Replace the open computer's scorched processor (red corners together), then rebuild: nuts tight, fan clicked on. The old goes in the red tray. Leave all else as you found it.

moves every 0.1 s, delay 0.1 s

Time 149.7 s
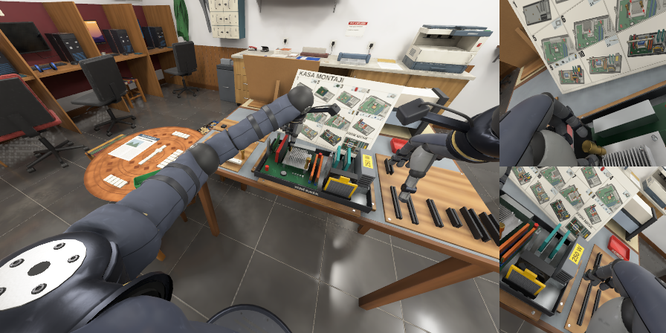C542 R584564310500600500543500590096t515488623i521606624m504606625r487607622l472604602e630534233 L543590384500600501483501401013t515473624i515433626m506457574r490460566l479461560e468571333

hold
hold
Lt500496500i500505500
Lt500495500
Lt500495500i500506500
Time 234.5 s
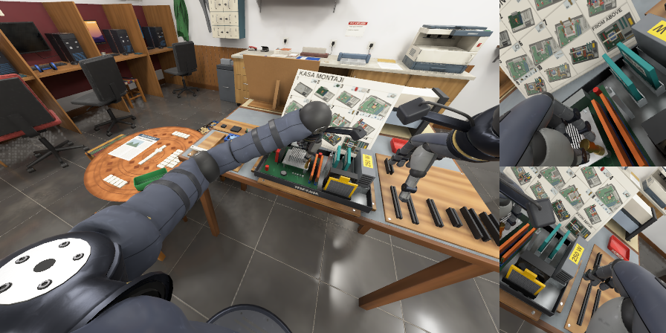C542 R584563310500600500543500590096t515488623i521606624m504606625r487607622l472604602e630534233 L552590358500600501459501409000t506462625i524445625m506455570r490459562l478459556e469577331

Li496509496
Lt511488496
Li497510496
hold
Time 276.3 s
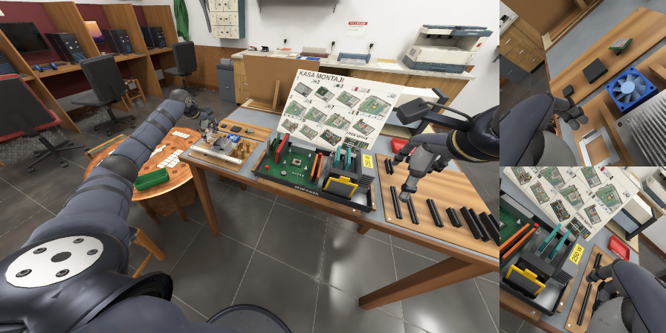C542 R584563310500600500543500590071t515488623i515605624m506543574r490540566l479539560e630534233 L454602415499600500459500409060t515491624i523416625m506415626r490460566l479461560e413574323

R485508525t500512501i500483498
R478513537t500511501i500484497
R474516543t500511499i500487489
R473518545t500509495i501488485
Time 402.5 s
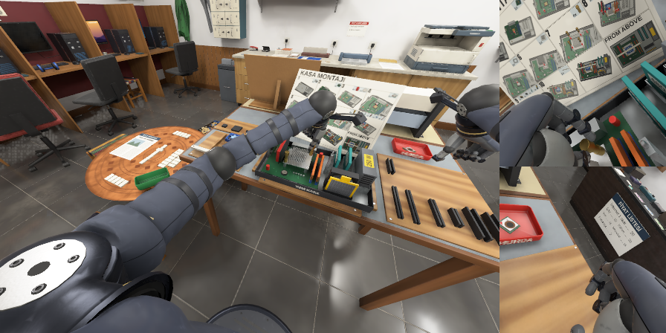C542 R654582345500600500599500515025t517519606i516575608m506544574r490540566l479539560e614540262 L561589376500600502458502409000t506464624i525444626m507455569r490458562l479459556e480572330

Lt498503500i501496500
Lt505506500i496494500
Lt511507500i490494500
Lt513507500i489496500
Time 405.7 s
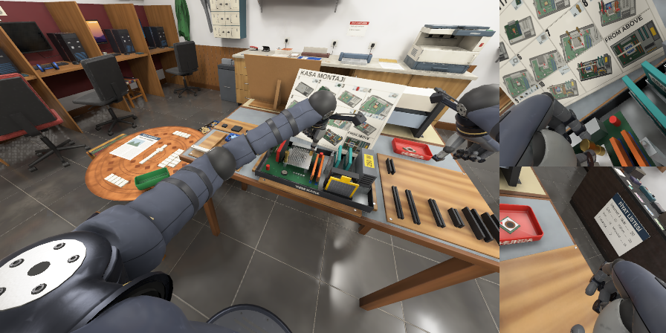C542 R654582345500600500599500515025t517519606i516575608m506544574r490540566l479539560e614540262 L561590376500600502458502409003t514467624i518441626m507455569r490458562l479459556e480572329

Lt499484496i503515495
hold
Lt501484496
Lt503484497i499514495
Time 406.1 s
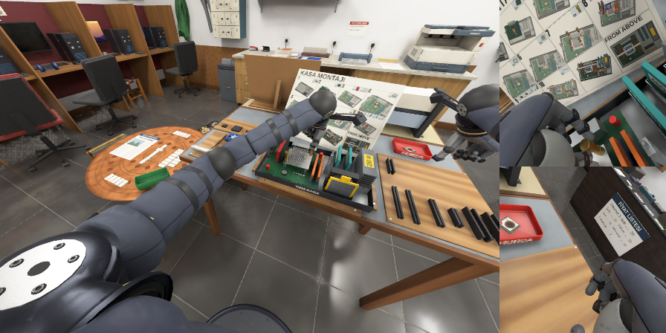C542 R654582345500600500599500515025t517519606i516575608m506544574r490540566l479539560e614540262 L561590376500600502458502409000t509465624i523444626m507455569r490458562l479459556e480572329

Lt496498500i502501500
Lt495500500i505499500
Lt495502500i504498500
Lt500504500i501496500
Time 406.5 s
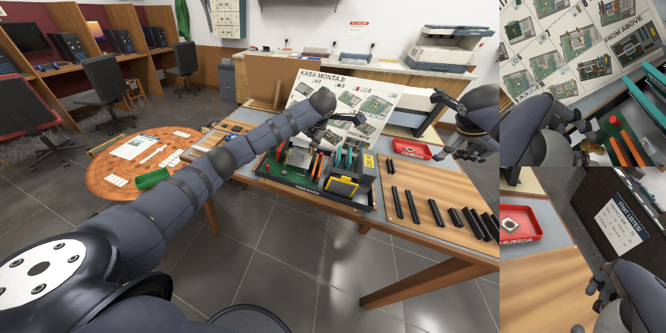C542 R654582345500600500599500515025t517519606i516575608m506544574r490540566l479539560e614540262 L561590376500600502458502409000t504464624i527444626m507455569r490458562l479459556e480572329

Lt506506500i494494500
Lt512507500i489494500
Lt512506500i489496500
Lt508500499i493502499
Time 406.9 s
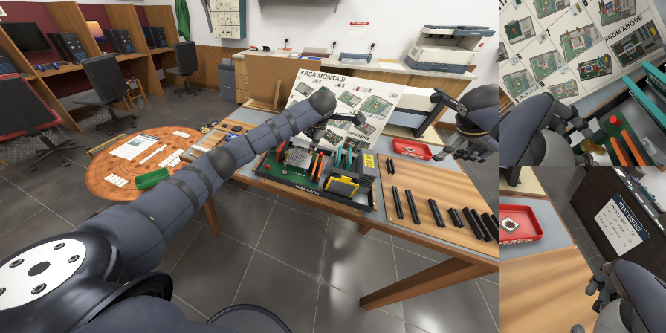C542 R654582345500600500599500515025t517519606i516575608m506544574r490540566l479539560e614540262 L561590376500600502458502409008t512469624i520437626m507455569r490458562l479459556e480572329

Lt503491498i498509498
Lt501485497i501515497
Lt498486497i503515496
hold
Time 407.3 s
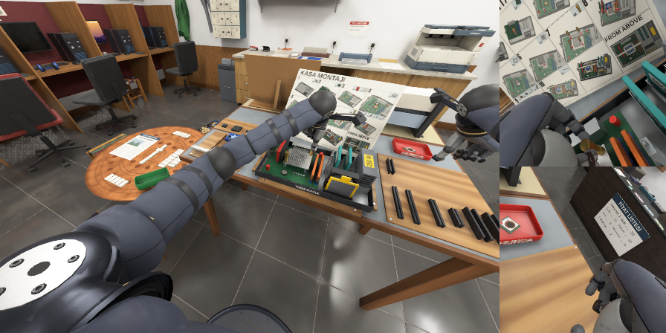C542 R654582345500600500599500515025t517519606i516575608m506544574r490540566l479539560e614540262 L561590376500600502458502409004t517467624i516441626m507455569r490458562l479459556e480572329

Lt498487496
Lt498486496
Lt498485496i503514495
Li503515495
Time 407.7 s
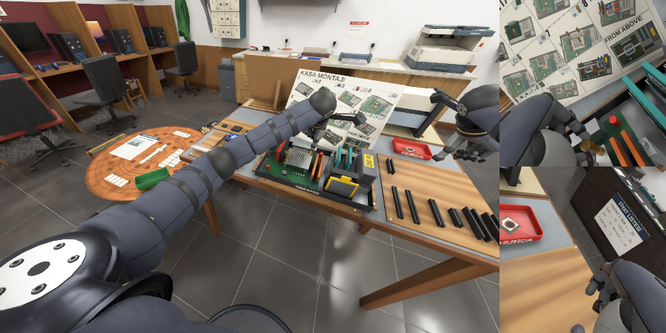C542 R654582345500600500599500515025t517519606i516575608m506544574r490540566l479539560e614540262 L561589376500600502458502409003t514466624i517441626m507455569r490458562l479459556e480572329

Lt499484496i503515495
hold
Lt501484496i500515495
Lt496497500i503503500
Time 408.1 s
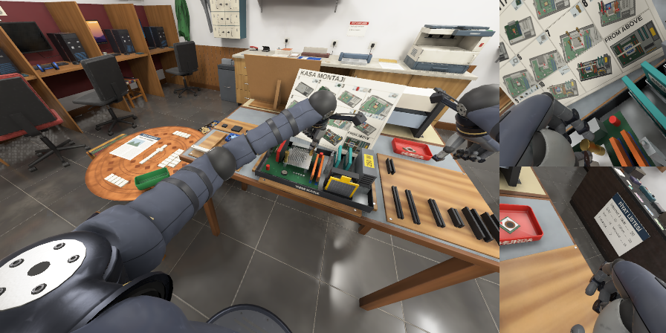C542 R654582345500600500599500515025t517519606i516575608m506544574r490540566l479539560e614540262 L561589376500600502458502409000t509464624i523443626m507455569r490458562l479459556e480572329

Lt495499500i504500500
Lt495501500i505498500
Lt498502499i502497499
Lt504506500i497494500
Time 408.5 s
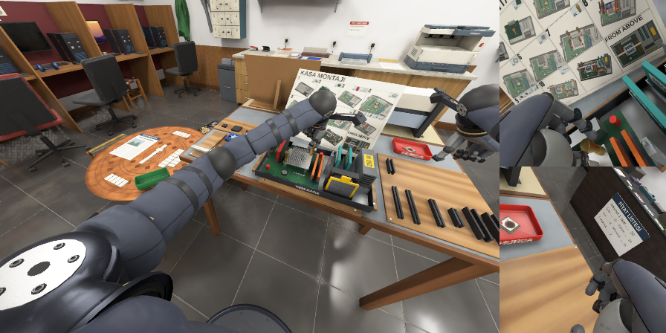C542 R654582345500600500599500515025t517519606i516575608m506544574r490540566l479539560e614540262 L561590376500600502458502409000t503464624i528443626m507455569r490458562l479459556e480572329

Lt510507500i491494500
Lt513506500i488495500
Lt510503500i492499500
Lt505494499i496506499
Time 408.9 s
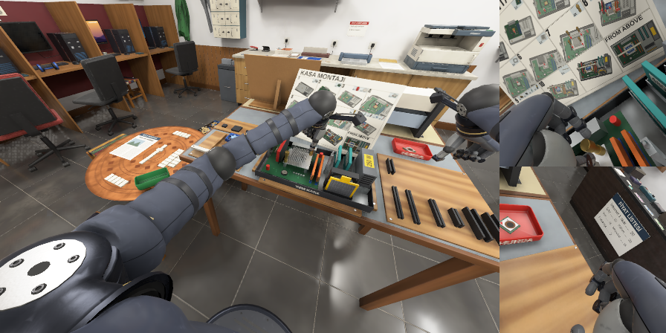C542 R654582345500600500599500515025t517519606i516575608m506544574r490540566l479539560e614540262 L561590376500600502458501409009t514470624i518437626m507455569r490458562l479459556e480572329

Lt502487497i501513497
Lt501485496i502516496
Lt497487497
hold
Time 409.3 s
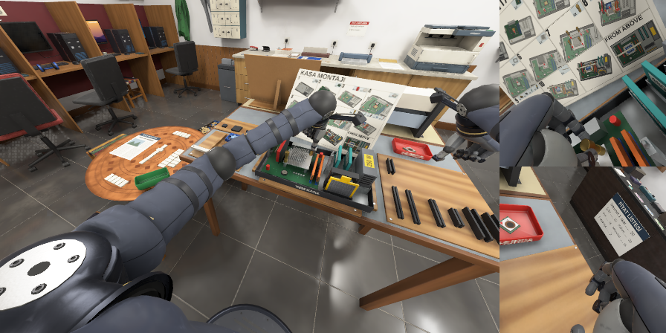C542 R654582345500600500599500515025t517519606i516575608m506544574r490540566l479539560e614540262 L561590376500600502458502409003t517466624i516441626m507455569r490458562l479459556e480572329

Lt497487496i503514495
Lt498486496i504514495
Lt498485496i504515495
Lt499484496i503515495
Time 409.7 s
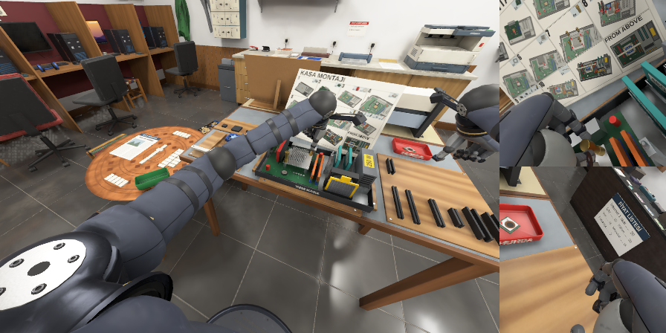C542 R654582345500600500599500515025t517519606i516575608m506544574r490540566l479539560e614540262 L561590376500600502458502409003t513466624i518441626m507455569r490458562l479459556e480572329

hold
Lt502484496i501515495
hold
Lt496498500i503501500
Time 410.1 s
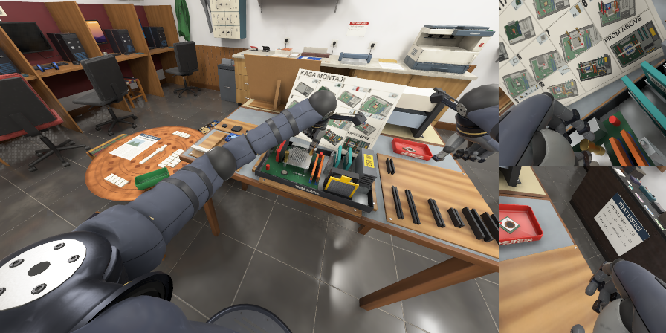C542 R654582345500600500599500515025t517519606i516575608m506544574r490540566l479539560e614540262 L561590376500600502458502409000t508464624i524444626m507455569r490458562l479459556e480572329

Lt494501500i503497500
Lt496502500
Lt501504500i499495500
Lt507507500i493494500
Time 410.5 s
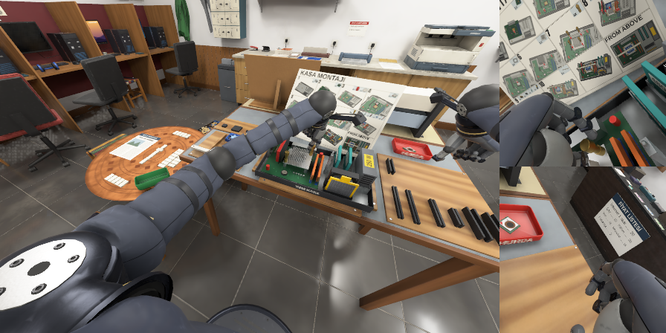C542 R654582345500600500599500515025t517519606i516575608m506544574r490540566l479539560e614540262 L561590376500600502458502409000t503464624i528443626m507455569r490458562l479459556e480572329

Lt512507500i489494500
Lt511505500i490497500
Lt508498499i495503499
Lt503490498i499511498
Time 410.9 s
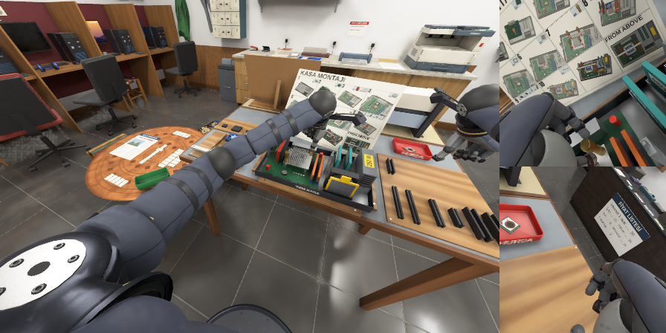C542 R654582345500600500599500515025t517519606i516575608m506544574r490540566l479539560e614540262 L561590376500600502458502409009t515470624i516437626m507455569r490458562l479459556e480572329

Lt501485497i502516497
Lt497486497i502514496
Li502514496
Li503514495
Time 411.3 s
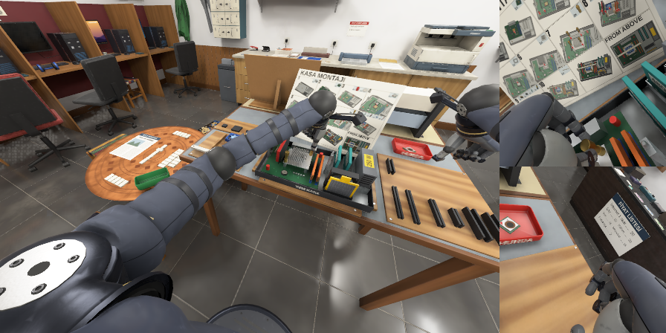C542 R654582345500600500599500515025t517519606i516575608m506544574r490540566l479539560e614540262 L561589376500600502458502409003t516466624i516441626m507455569r490458562l479459556e480572329

Lt498486496
Lt498485496i504515495
Li503515495
Lt499484496
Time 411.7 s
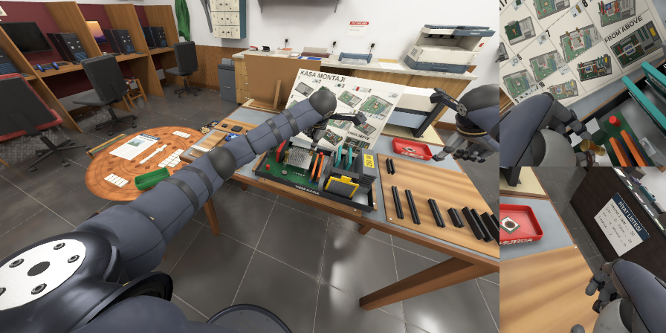C542 R654582345500600500599500515025t517519606i516575608m506544574r490540566l479539560e614540262 L561589376500600502458502409002t512466624i519441626m507455569r490458562l479459556e480572329

Lt501484496i501515495
hold
Lt496497500i503502500
Lt495500500i504499500
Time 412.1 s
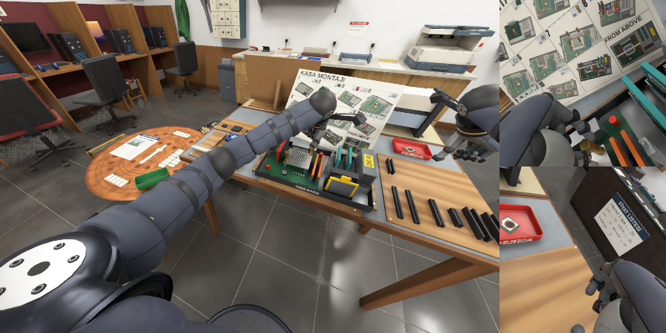C542 R654582345500600500599500515025t517519606i516575608m506544574r490540566l479539560e614540262 L561589376500600502458502409000t508464624i524444626m507455569r490458562l479459556e480572330

Lt495501500i505498500
Lt499503499i502496499
Lt505506500i496494500
Lt511507500i490494500
